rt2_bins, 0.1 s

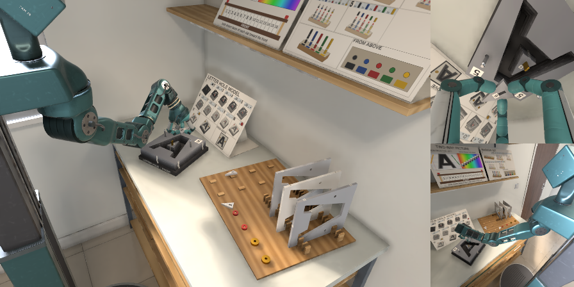R 536 351 966, 18 19 -97, -53 84 7, 24, tips 0 -21 136, 17 10 136, -18 10 136. Base. Camera 55 -792 1713, 42 72 -55, 87 -50 1

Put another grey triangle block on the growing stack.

0 118 131 128 117 133 151 238 128 128 128 128 128 128 128 128 128 128 128 128
